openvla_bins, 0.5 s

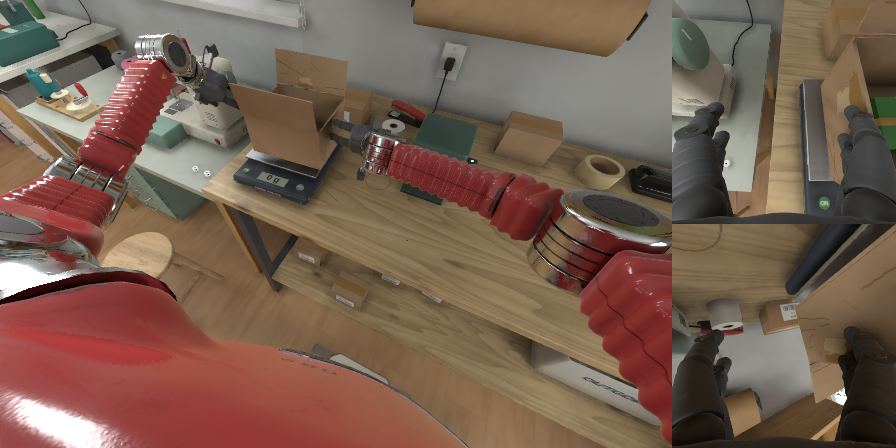R 65 -245 712, -11 -46 88, -97 -13 -19, 126, tips 18 -74 147, 18 74 146, -18 74 146, -18 -74 147. L -293 -356 768, 27 -3 96, 91 33 -24, 126, tips 18 75 147, 18 -74 147, -18 -74 146, -18 75 146. Camera 587, 0 -58 -82

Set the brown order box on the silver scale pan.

117 128 150 128 125 124 255 128 128 128 128 128 129 128 128 128 128 128 128 115 131 146 127 127 125 255 128 128 128 128 128 128 128 128 128 128 128 128
